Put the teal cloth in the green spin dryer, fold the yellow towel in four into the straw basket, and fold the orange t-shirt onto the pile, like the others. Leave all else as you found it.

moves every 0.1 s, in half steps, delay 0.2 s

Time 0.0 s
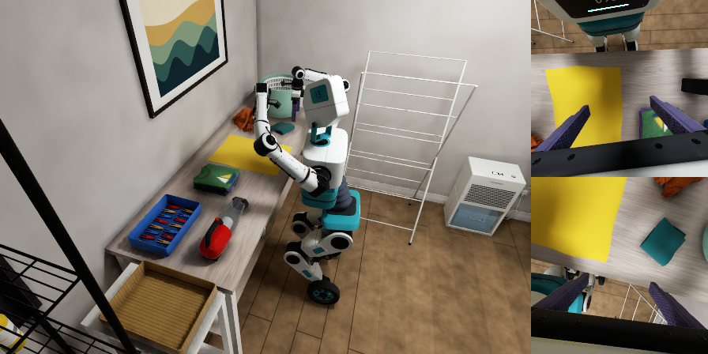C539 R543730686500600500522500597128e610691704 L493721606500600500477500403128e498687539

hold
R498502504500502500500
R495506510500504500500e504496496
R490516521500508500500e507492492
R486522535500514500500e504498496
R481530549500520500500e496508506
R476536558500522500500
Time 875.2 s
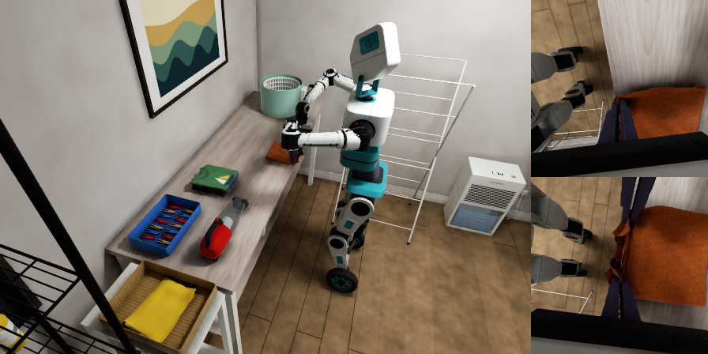C539 R549775659497598481406503534003e597684726 L538774627508598516406503534004e525685545

R506496498 L508500495
R506496496500500500516 L508498497498500500516
R508496497 L508498497
R508498497500500500522 L508498499500500500520
R506498496 L506498498
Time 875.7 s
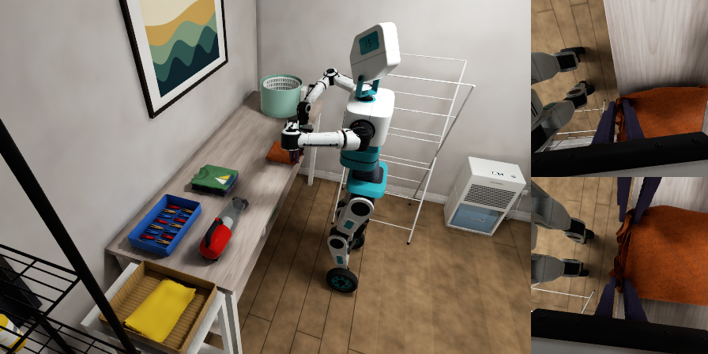C539 R551774658497598481406504534020e598684726 L540774626509599514406504534029e525685545

R506500496 L506500498
R504500498 L504500498
hold
hold
hold
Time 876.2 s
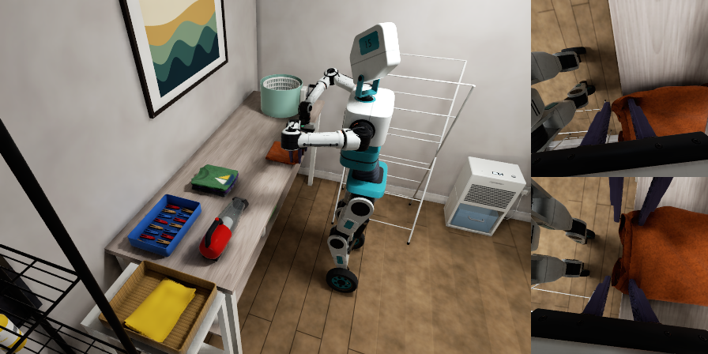C539 R553774657497598481406504534038e598684727 L542773626509599515406504533038e525685545

hold
R506500498 L506500498
R510500497 L512500497500500498500
R514500495498500498500 L516500495
R519500493 L519500493500500498504
R521502493 L521502493
R519502493500498498504 L521502493498500498500
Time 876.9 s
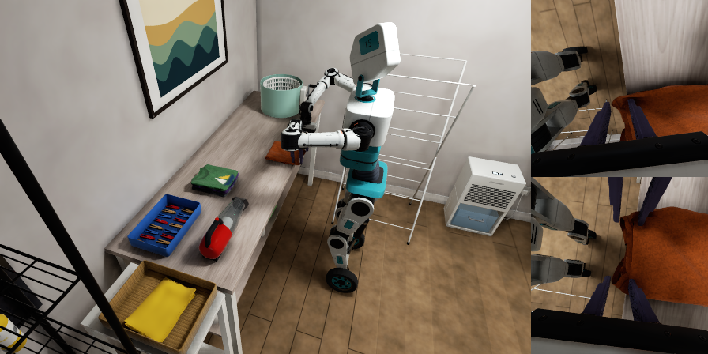C539 R556774656498598480406505534038e599684727 L545773625510598515406505533038e525685544

R519500493 L519500493
R521500491498500498500 L519500493500502498500
R521500493498500498497 L519500493
R519500493 L521500493500500498500
R517500493 L519500493
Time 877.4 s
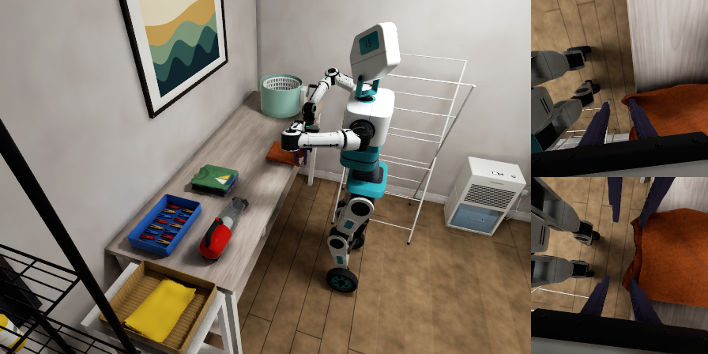C539 R561774654500598480406507533042e600684728 L550773623512598514406506534042e526685543

R519498493 L519498493500500498504
R519496493500500500503e504492502 L519496493e500492500
R518496495500500500505e502488500 L518496495
R516496495e502496500 L516496495
R512496495e504502502 L514496497
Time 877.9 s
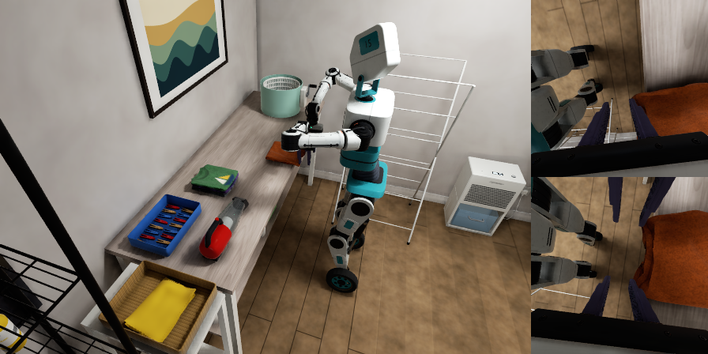C539 R567773653500598480406506533041e601683728 L556773621513598514406507534046e526684543

R506498496e502500502
hold
L500500500
L500502498500500500503
hold
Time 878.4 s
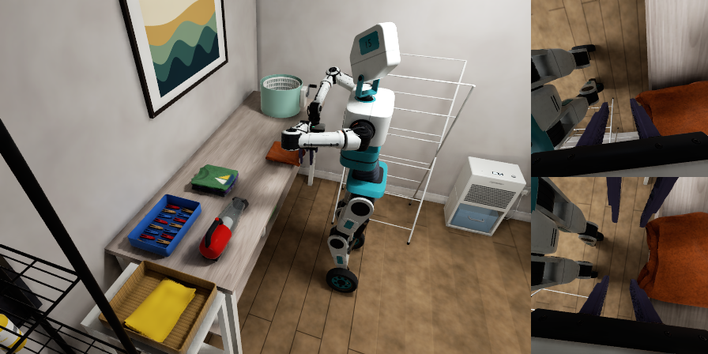C539 R568772652500598480406507533044e602683729 L557772621513598514406507534046e526684543

L500500500
hold
L500500500500500500495
hold
L500498500
R498498502502502502500 L498496502500500504504
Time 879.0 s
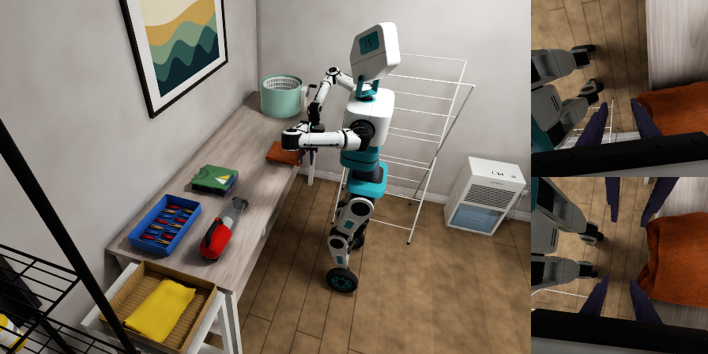C539 R568773652500598480406507533044e602683729 L557772621513598514406507534049e526684543

R494494502504502506505 L494492506501500508500
R488488503505500510500 L487488507505500512500
R482482505509500515503 L483484509507500517507
R478478504511502519500 L479480511507500519500
R478478504511502519500 L479480513507500521500
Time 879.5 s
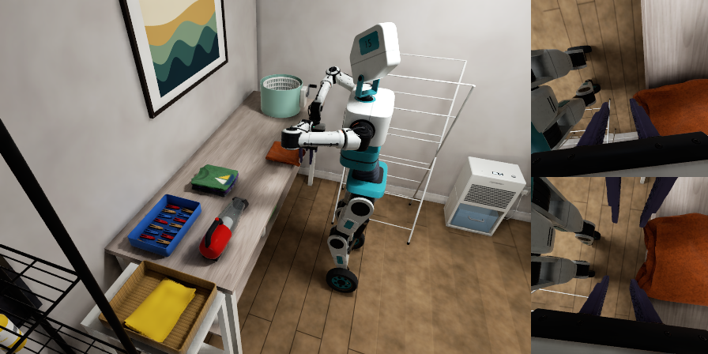C539 R566771653494598483406500534049e601681728 L555770622506598517406499534051e526682543

R477478506513502519500 L479480513507500521500
R477480506513502519500 L479478511507500521500
R478480504511500519503 L481478511507500521500
R478478504511500519505 L481478513507500521503
R478478504511502519500 L481478513507500521500
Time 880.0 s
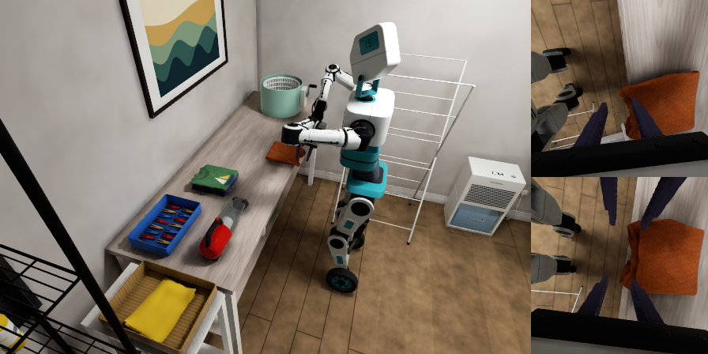C539 R560765654476597494408480534047e599677726 L549764625487596523408480533051e526677545

R477478506513502519506 L479478511509500521500
R477476506513502519500e483480483 L479478511509500521500
R477476506511502519500 L479478511507500521500e503484516
R480480505511500519500 L481480511507500521500e503484518
R479484507511500519503 L481484511507500521503
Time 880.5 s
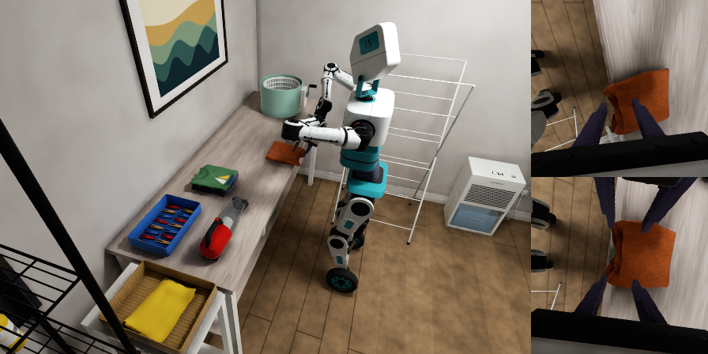C539 R554758656459591505414460532053e595673722 L544758628469590530414460531054e526674549

R481490507511502519500 L481490509507500521500
R481496507511502521500 L479496507509500521500
R482500505509502521500 L482500505509500521500
R482500505509502521503 L483500507509502521503
R483500507509502521500 L483500507507502521500
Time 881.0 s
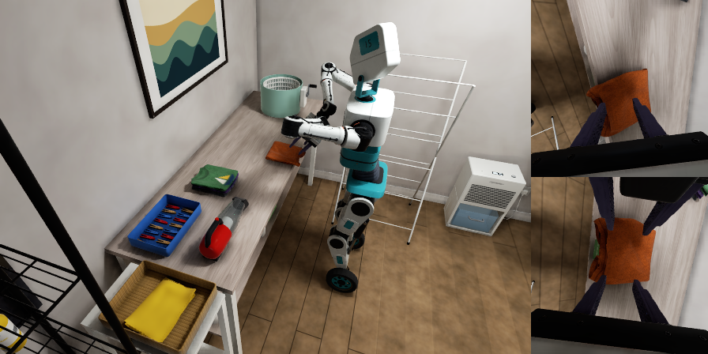C539 R548755657443581514424442528056e589674717 L539755631452580536423442527057e526674553

R483500507509500521500 L484502505507500521500
R483500507509500521500 L483500507509500521500
R483500507509502521503 L483500507509502521500
R484500505509502521500 L484500505509502521500
R484500505509502521500e478520476 L484498505509500521504
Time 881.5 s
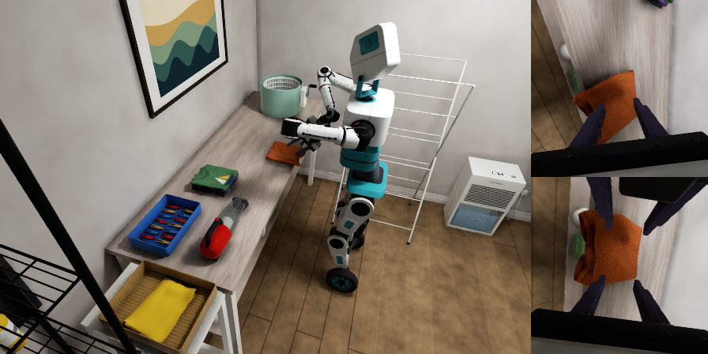C539 R544755659429567520437426523062e584679712 L534755633438566542436426523060e526679558

R484500505507502521500e480520475 L483498507509500521500
R484500505509502521503e478518474 L483500507509502521506
R483498507509502521500 L484500505507502521500
R486498505509502521500 L484498505507500521500
R486500505509502521500 L486500505509500521500
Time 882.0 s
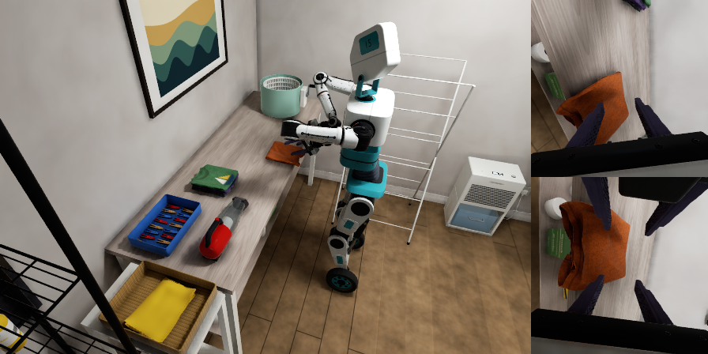C539 R539755660418551526453414518065e578685706 L530755634428550548452414517066e526684564

R486500505509502519503 L484500505509502521500
R486498505509502519500 L486498505509502521500e502542500
R486498505509500521500 L486498505507500521504e503554492
R486500503507500521500e500542494 L486500503507500521500e503550490
R486500503507500519500e534586536 L488498505507502519500e503542488
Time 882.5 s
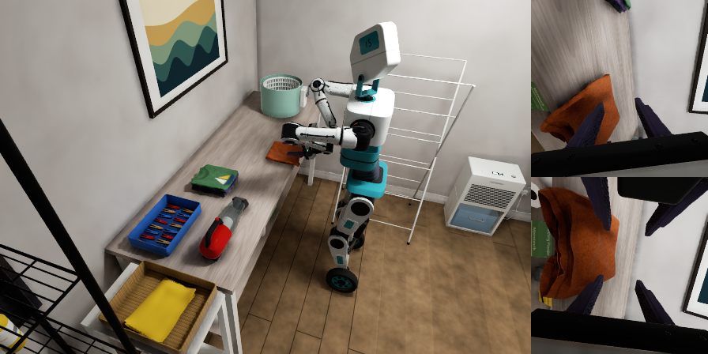C539 R535755662410532531470405512068e575692699 L526755636420531552470405511066e527694566

R490500505505502514500e547590549 L490498503507502515500e503534488
R495498508505502510504e536560531 L494498502503500510500e501524490
R498498502e517526513 L496500500502500504500
hold
R500500500500500500497
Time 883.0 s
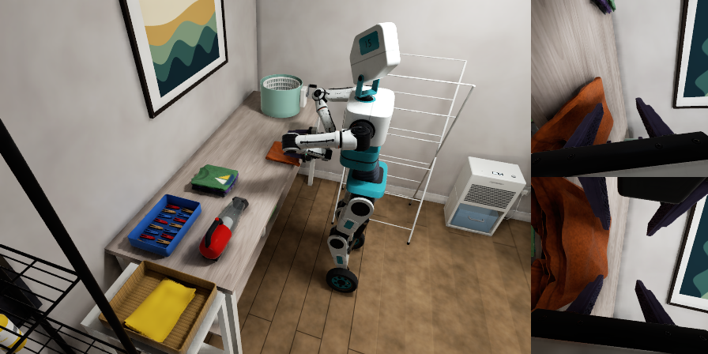C539 R532755663407518533483402507068e582708706 L523754636417517553483402506070e528702563

hold
hold
hold
hold
hold
hold
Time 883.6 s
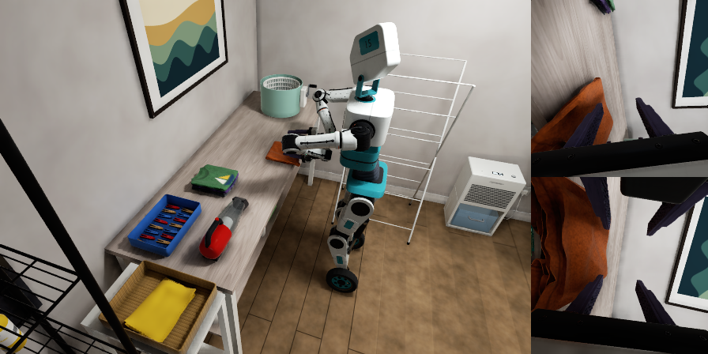C539 R532755663407518533483402506069e582708706 L523754636417517553483402506070e528702563

B496500500
B485500500
B469500500
B455500500
B447500500
B448500500
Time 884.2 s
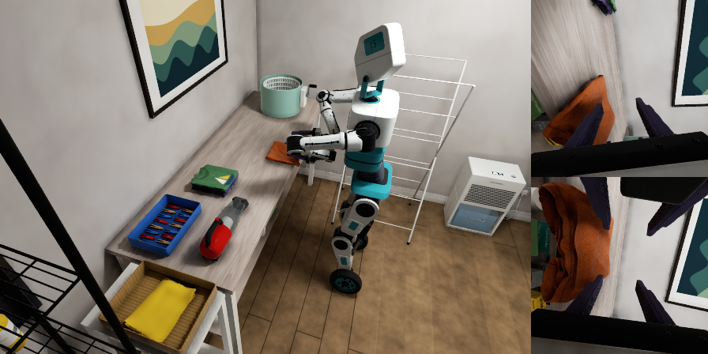C539 R543755659407518533483402506069e593708702 L534755633417517553483402506070e539702559

B454500500
B466500500
B483500500
R496502502
hold
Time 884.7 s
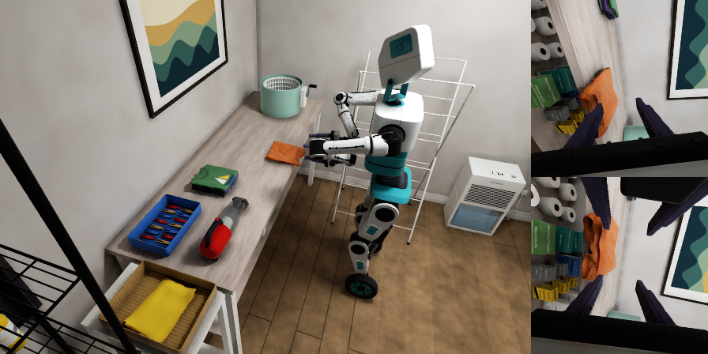C539 R564754651407517533484402506069e614708695 L555754625417517553484402506070e559702552

hold
hold
hold
hold
R500504500 L500504500
